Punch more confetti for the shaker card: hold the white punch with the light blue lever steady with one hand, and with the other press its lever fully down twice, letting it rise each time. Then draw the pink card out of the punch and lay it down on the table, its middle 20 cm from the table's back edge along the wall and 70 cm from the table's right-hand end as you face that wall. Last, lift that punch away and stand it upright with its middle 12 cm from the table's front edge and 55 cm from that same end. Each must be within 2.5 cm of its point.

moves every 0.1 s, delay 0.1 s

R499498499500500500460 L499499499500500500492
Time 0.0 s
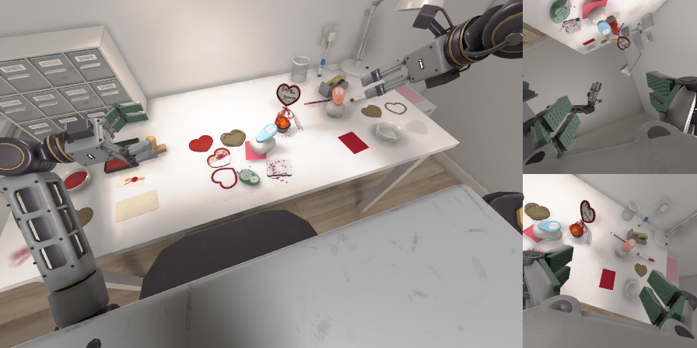C556 R576563361483573566589482542112e648541247 L435579333589507545456490589112e414632231

R495500500500499500460 L503501501499499501500
R489504502499497500460 L510506505497499504500
R479509505497494500468 L520512510495498507500
R470513509495492499500 L528518516492496510500
R462517512494490499500 L535522520490495513500
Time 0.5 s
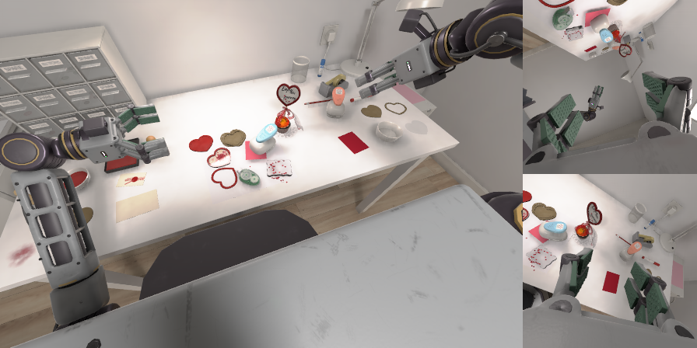C556 R569566364480575563586484548066e649540253 L441583337587516546455492589104e413632231

R458519513494489500500 L538524522489495514500
R456520513494488500500 L539525522489494514500e500495520
R456520513494488499500 L539525522489494515500e503494525
R455520513494488499500 L540525522489494515500
R456519513494488500500 L539525523489495515500
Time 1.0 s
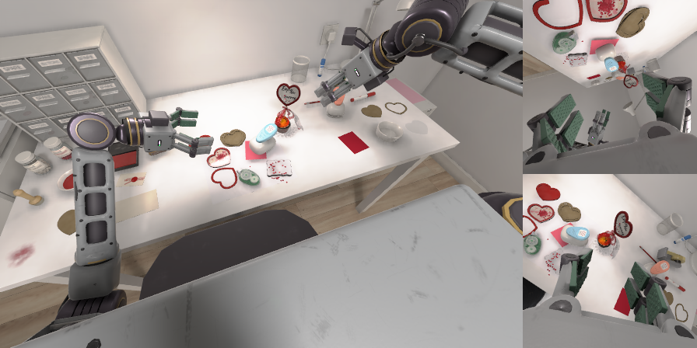C556 R547577371469582548574489566066e646544281 L461597349575547547448498585104e412629239

R456519512494488500500 L539525522489495515500
R456519513494488500500 L539525522489494515500
R458519512495488500500 L538523521490494514500
R462517511495489500500e473514538 L536521520491495514500
R470513508496492500500 L530517516492496511500
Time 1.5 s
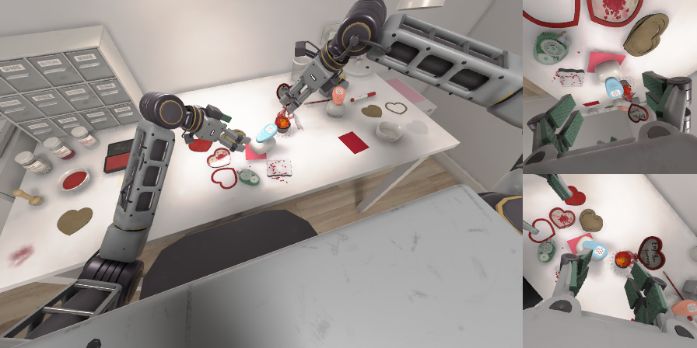C556 R524589378461587530558497582066e633554307 L481611362555573541440500580104e418623257

R478508506498494500500 L521511511494497508500
R488504502 L511506505497498505500
R495500500500499500500
hold
hold
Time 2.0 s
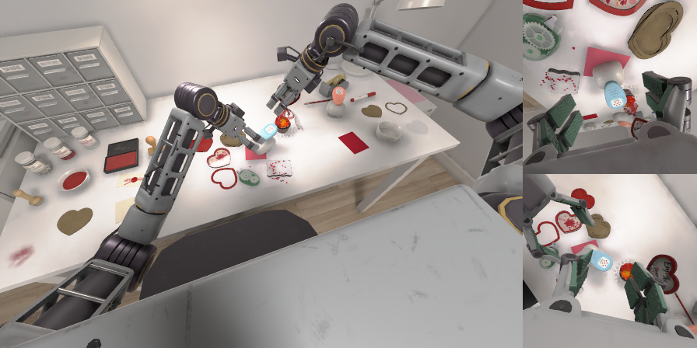C556 R516593380460588524551500586066e626557317 L489616366545581537437500578104e425619266

hold
hold
R500498498
R500497498 L499497498
hold
R499497498
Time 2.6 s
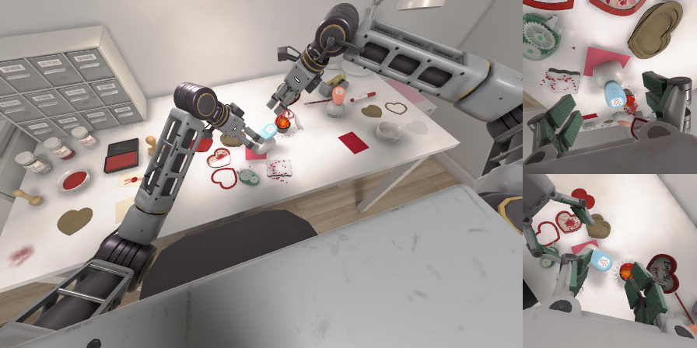C556 R516592380460588524552500586066e626557316 L489616366545581537437500578104e424619266

hold
hold
R498502500500500500460 L503506502500500499496
R497506501500500500460 L507514506
R496511502500500500460 L511522509
R494515503500500500460 L513525511
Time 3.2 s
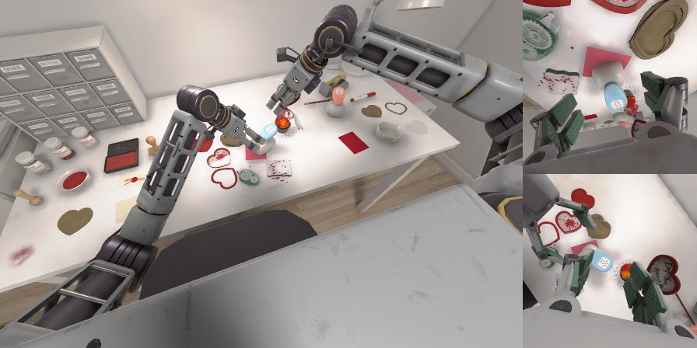C556 R515594380460588524552500586055e625558317 L491619368546581537437500578100e426619266

R492520504501500500464 L514525510
R490523505 L512521509
R490524504 L509517507500499500500
R490523505 L508513505500499500460
R492520504 L505507502500500500460e501498503
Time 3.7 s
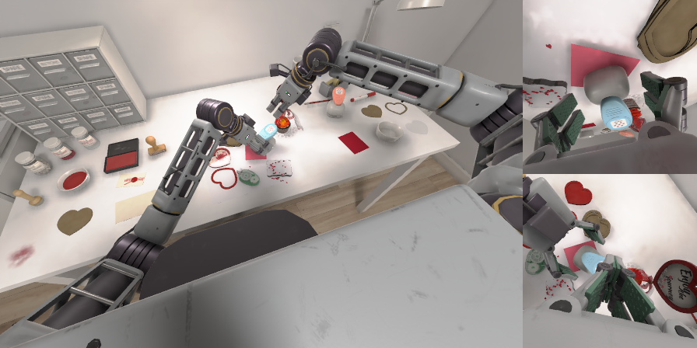C556 R511605383460588524552500586000e622562319 L497632373546581537437501578100e431620266

R494516503 L501501500501500500460
R495511502 L498498499501500500460
R496507500 L499498499500500500460
R498503499 L500498499500500500490
R499502499 L500498499500500500490
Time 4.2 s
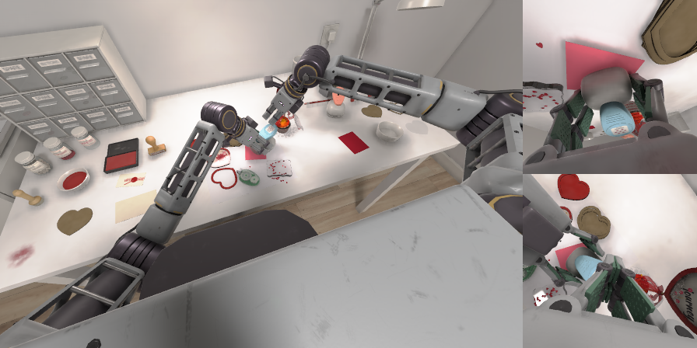C556 R508614385460588524551500586000e620565321 L498634374546581537437500578072e431619267

R500505499 L500498499500500500490
R500510499 L499498499
R500513500
R500514499
R501518500499501499500e497503502
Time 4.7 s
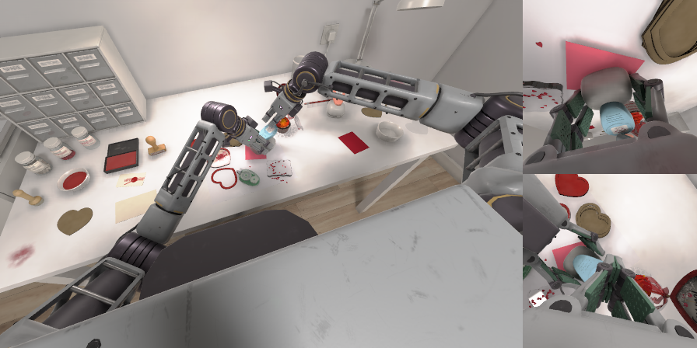C556 R508618386459588525552499586000e619566321 L498634375546581537437500577072e431619267

R500519499
R500520499
R500523499
R500525499499500500500
R500527499 L500498499
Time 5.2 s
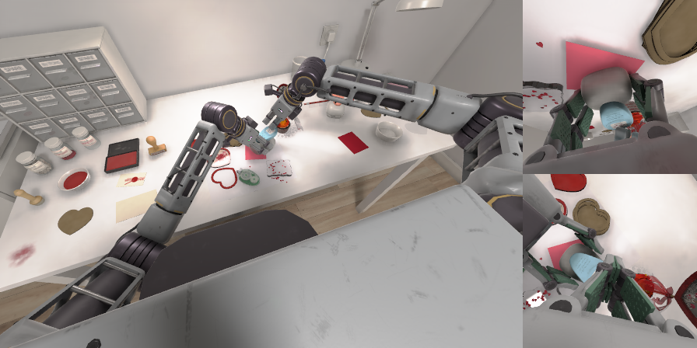C556 R509620387460588525552499585000e619566322 L498634375546581537436500577072e431619268

R501528499
R500522499
R500516499
R500517499 L499498499
R500517499
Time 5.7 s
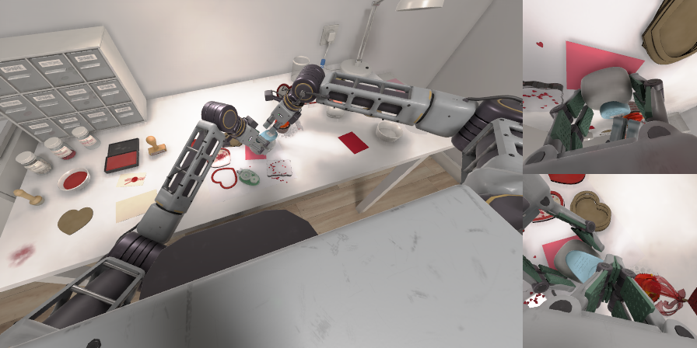C556 R509625387460588525552500585000e619568322 L498634375545581537436501577072e431619268

hold
R500518499
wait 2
R500512499
R499505498
R498493498
R497483497
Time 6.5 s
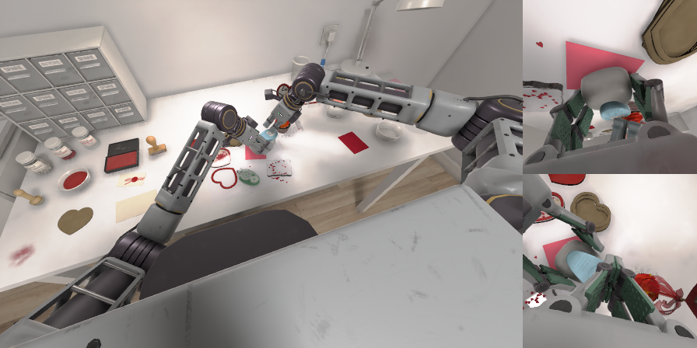C556 R509623387460588525552499585000e619567322 L498634375546581537437500577072e431619268

R497481497
R498482497
R500488498
R499490499
R499500498
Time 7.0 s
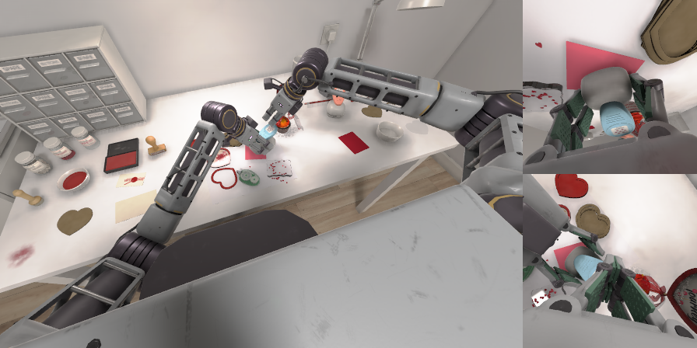C556 R508615385460588524552500585000e619565321 L498634374546581537437500578072e431619267

R499510498
R500516499
R501516500
R501519500
R500520499 L500498499
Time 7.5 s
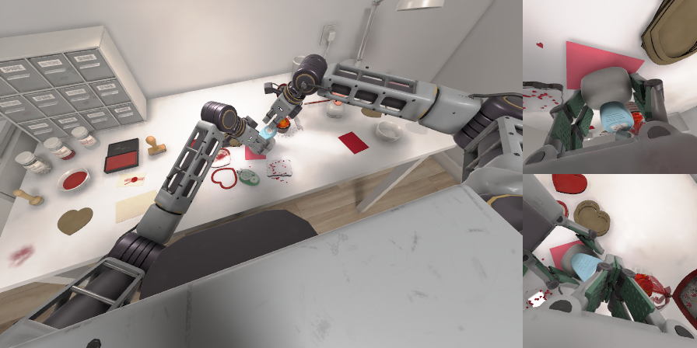C556 R509619386460588525552499585000e619566322 L498634375546581537437500577072e431619267

R500519499
R499519499
R499518499
R499518499
R500518499e498502501
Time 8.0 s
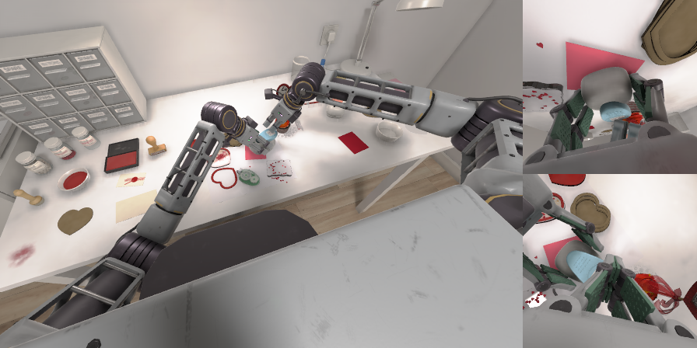C556 R509624387460588525552499585000e619568322 L498634375545581537436500577072e431619267

R500518499
R500517499
R500518499
R500519499
R500520499
hold
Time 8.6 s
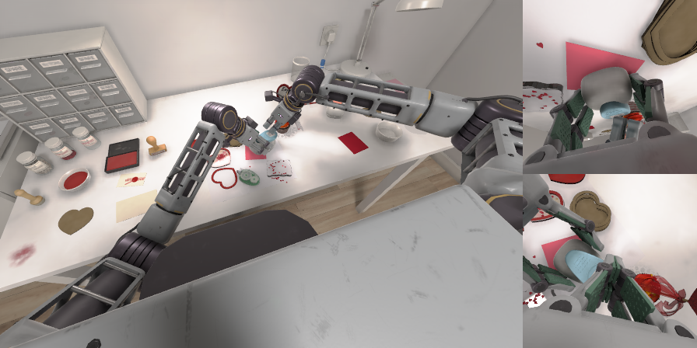C556 R509626387460588525552500585000e619568322 L498634375545581537436500577072e431619268

R500519499
R499513498
R499505498
R498493497
R497483496
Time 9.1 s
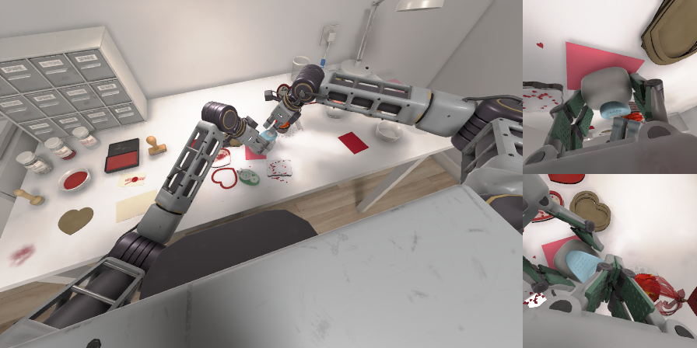C556 R509625387460588525552499585000e619567322 L498634375545581537437500577072e431619268

R497481496
R498483497
R499487499
R499489499
R499493498
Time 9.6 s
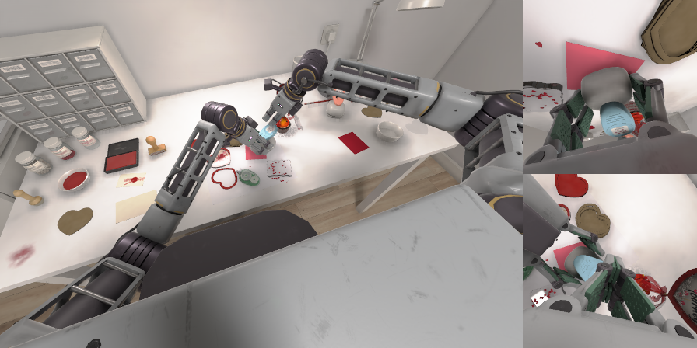C556 R508615385460588524552500585000e619565321 L498634374546581537437500578072e431619267

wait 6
R499499498
hold
hold
hold
R501490498 L499498499500500500524
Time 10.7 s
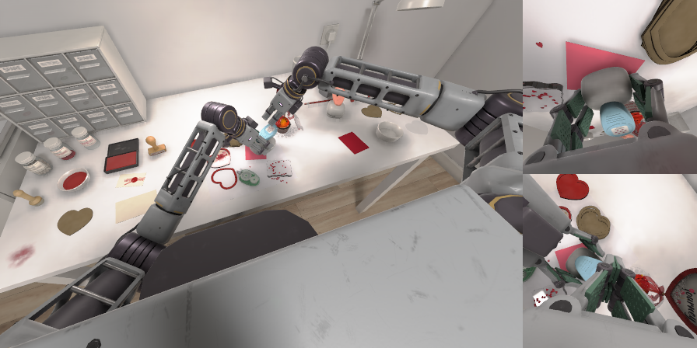C556 R508614385460588524552500585000e619565321 L498634374546581537437500578072e431619267

R503481497
R510471496
R518466496 L499497498
R532473499 L497492496
R543484502 L493485493
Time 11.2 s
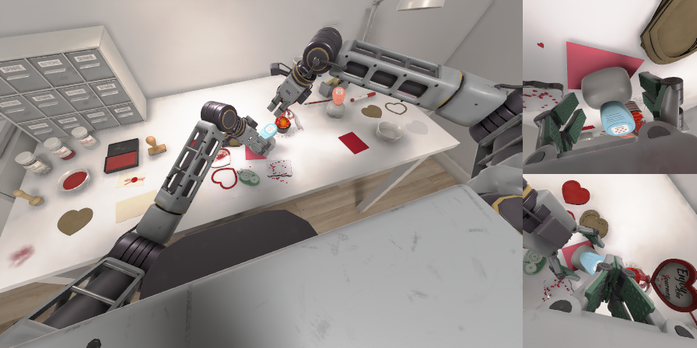C556 R514602384460588525552500585000e623561319 L498633374546581537437500578096e431619267

R551492504 L486474488501501501500
R552494505500500500540 L482468485502503502460
R551495505500500500540 L483474485503508505460
R550495505500500500540 L486486487504512509460
R551495505500500499540 L490494489504513511460
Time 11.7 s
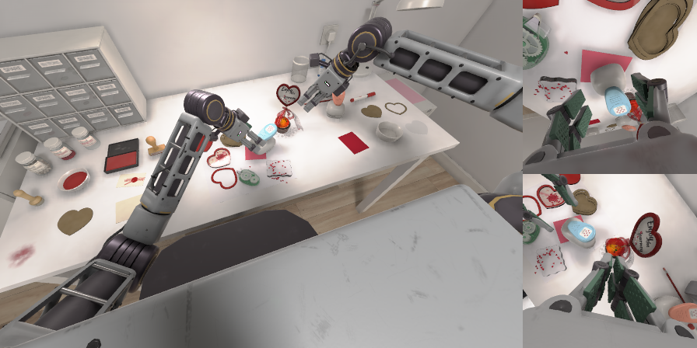C556 R541599387460588525552500585015e635554304 L491622368544582536443494582067e426619266

R551495505500500499540 L492499491505514511465
R551495504500500500540 L493501492505514511500
R550495504500500500540 L493502492505514511500e486492506
R551495504 L494501492505513510500e487492506
R551495505 L493502492505513510500
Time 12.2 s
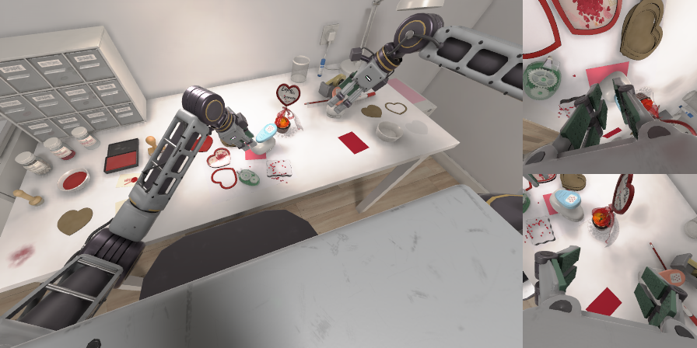C556 R568597391460588525552500585100e642547291 L487622364535587534468477592022e418615268

R551494505 L494502492505514511500
R550495504 L494502493505514511500
R547495504e503501493 L494502493505514511500
R542496503 L493501493505513510500
R531495503 L494501492504513510500
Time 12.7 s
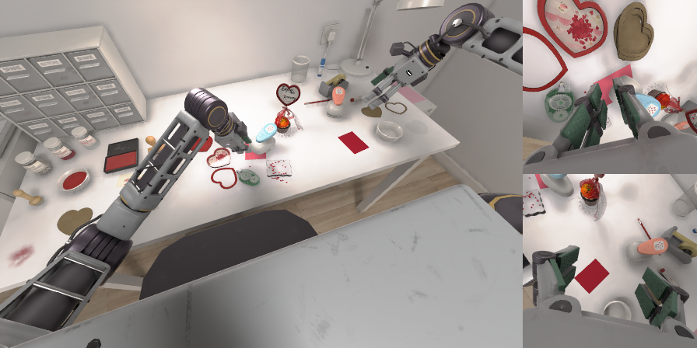C556 R596595394460588525552500585100e645544282 L484624360525590534500464593022e410611269

R521497501 L493502492504514511500
R509497500 L494502492505514511500
L494503493505513510500
L495509495504511509500
L497513498504510508500
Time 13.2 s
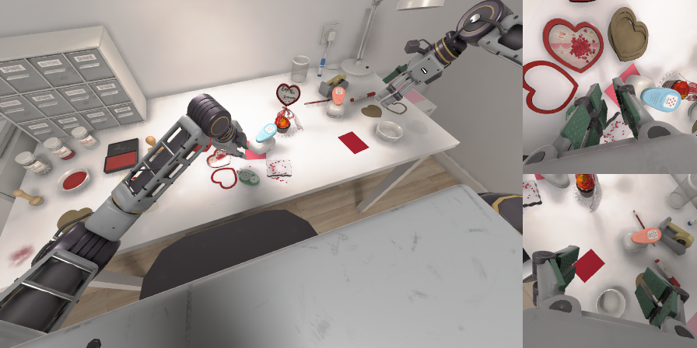C556 R602595395460588524552500585100e646544281 L481626357517592536527460588022e406609269

L499515501
L500514502501502501500
L501509501
hold
hold
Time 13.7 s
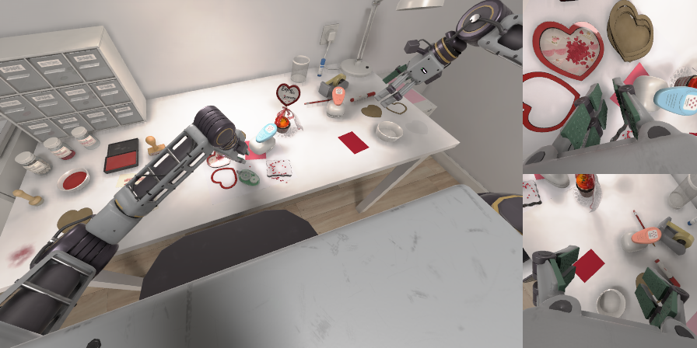C556 R602595395460588524552500585100e646544281 L481633358514591538536460584022e405609268

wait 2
L499499499
L499500500
L499502502500499500500e501497503
L500502503
L500502502
L500502501501499500500
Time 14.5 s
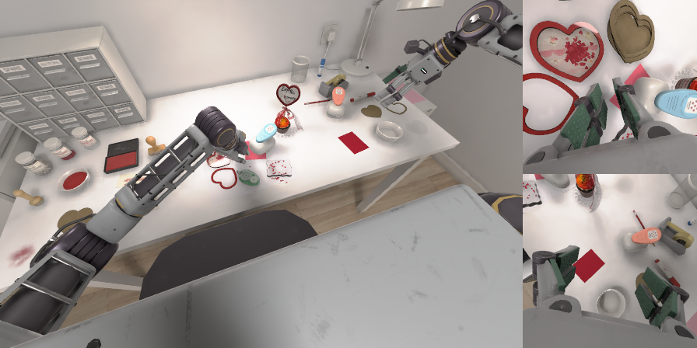C556 R602595395460588524552500585100e646544281 L481634359514592538535460585022e405609269

L500503501
L500503500
R500498499 L499503499
L499502499
L499503499
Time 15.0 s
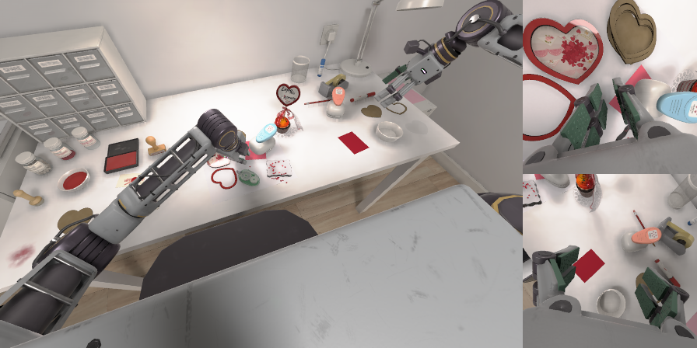C556 R602595395460588524552500585100e646544281 L481636360513591539534459585022e405610268

L500503499
L500503498
L500498499
L500498499
hold
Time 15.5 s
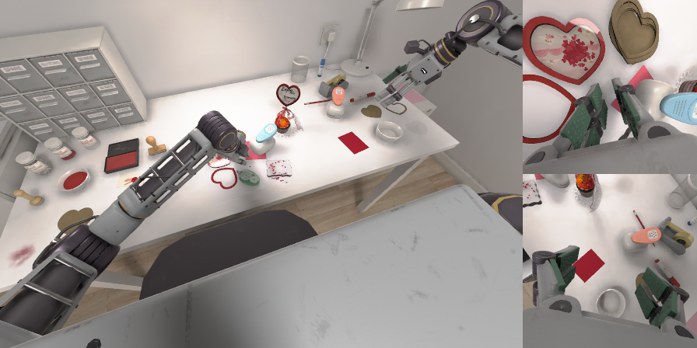C556 R602595395460588525552500585100e646544282 L481637360513591538534459585022e406610268

hold
hold
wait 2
L500498500
L500498501
L501498503
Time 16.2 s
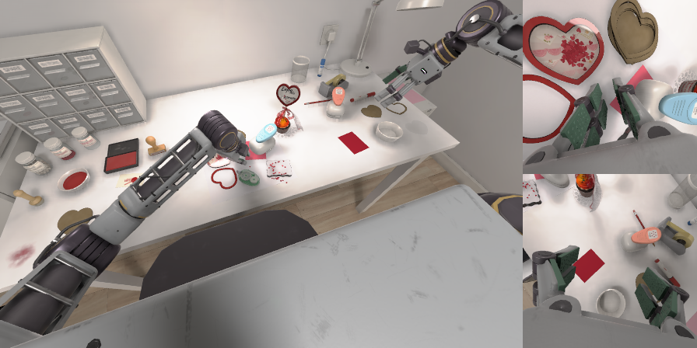C556 R602595395460588524552500585100e646544281 L481637360513591539534459585022e406610268

L501498503
L501498503501500499500
L500497501505500498500
L500496500511500496500
L500495499515500494500
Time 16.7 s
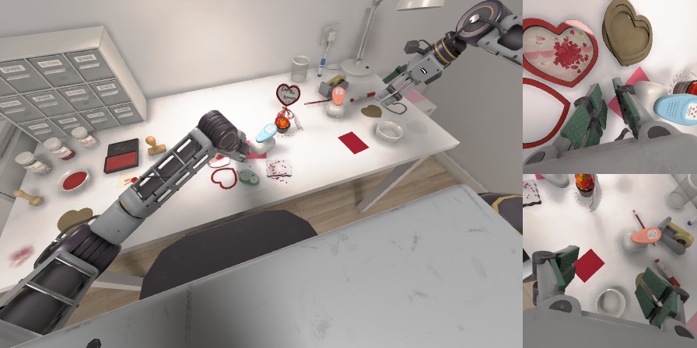C556 R602595395460588524552500585100e645544281 L482636362515589543533455583022e406610268

L500495500517500492500
L500495501517501492500
L500496501517501493500
L501497501518500493500
L501498500517500493478e492510475
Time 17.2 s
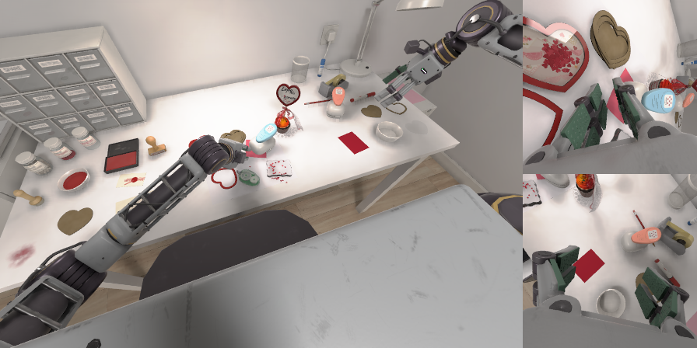C556 R602595395460588524552500585100e646544281 L482635363525570567527428564022e399616255

L500500498512500495500
L499502498506500497500
L499502498
L499500499
hold
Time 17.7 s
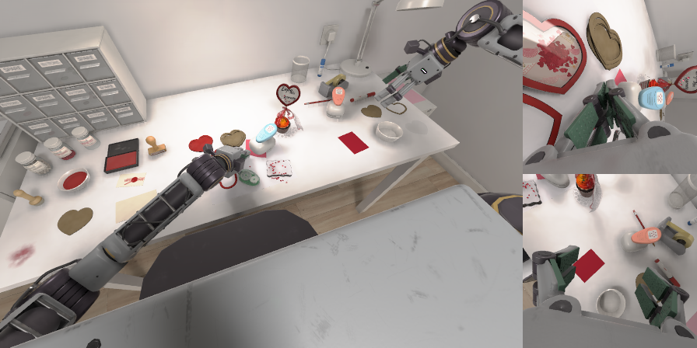C556 R602595395460588524552500585100e646544282 L482636363529557577522418553001e397619247

hold
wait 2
L494496500
L487493500
L482490501500501499500
L481489501
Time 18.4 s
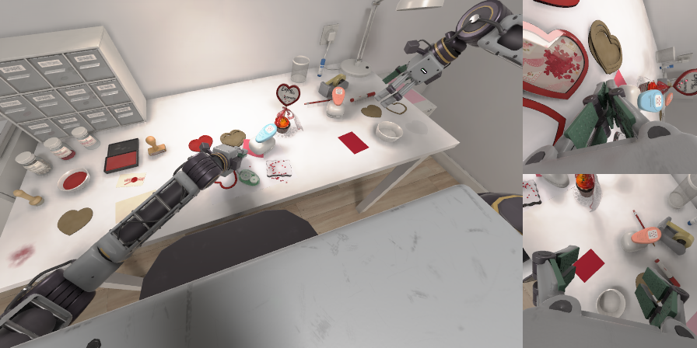C556 R602595395460588524552500585100e645544282 L479634363529558576522418553001e395618246

L480488502500500499500
L480486501e486489500
L479482502
L478478504
L478477509
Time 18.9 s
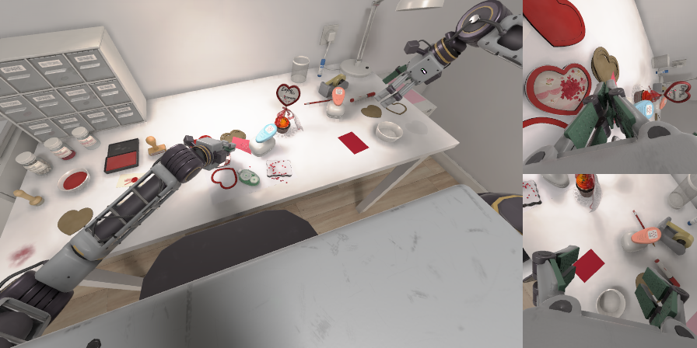C556 R602595395460588524552500585100e646544282 L468627364530557576521418553001e388613245

L479474514
L481474520
L484474523
L488479519e498487517
L491485512
